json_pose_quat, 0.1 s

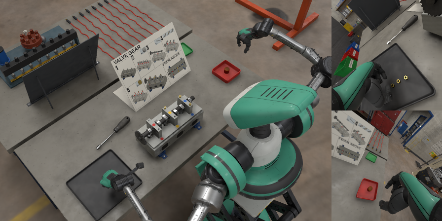R 472 -399 250, 0 0 -100, 97 -25 0, 23, tips 15 21 125, 15 73 125, 6 44 74, -10 40 66, -21 39 59. L 380 473 35, 0 -1 -100, -99 -11 0, 8, tips 17 -31 106, 18 -64 108, 7 -44 74, -10 -40 66, -22 -39 59. Base. Camera -263 698 1404, 47 -38 -80, -65 -76 -2
{"right": {"position": [0.472, -0.399, 0.250], "rotation": [0.000, -0.791, -0.612, 0.001], "gripper": 0.023, "thumb": [0.015, 0.021, 0.125], "index": [0.015, 0.073, 0.125], "middle": [0.006, 0.044, 0.074], "ring": [-0.010, 0.040, 0.066], "little": [-0.021, 0.039, 0.059]}, "left": {"position": [0.380, 0.473, 0.035], "rotation": [0.006, 0.744, -0.668, 0.003], "gripper": 0.008, "thumb": [0.017, -0.031, 0.106], "index": [0.018, -0.064, 0.108], "middle": [0.007, -0.044, 0.074], "ring": [-0.010, -0.040, 0.066], "little": [-0.022, -0.039, 0.059]}, "base": [0.000, 0.000, 0.000]}

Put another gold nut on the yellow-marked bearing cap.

{"right": {"ring": [-0.010, 0.040, 0.065], "little": [-0.021, 0.039, 0.060]}, "left": {"position": [0.380, 0.473, 0.022], "rotation": [0.005, 0.744, -0.668, 0.003], "gripper": 0.009, "thumb": [0.017, -0.030, 0.106], "index": [0.017, -0.064, 0.108], "middle": [0.006, -0.043, 0.074], "little": [-0.021, -0.039, 0.059]}}
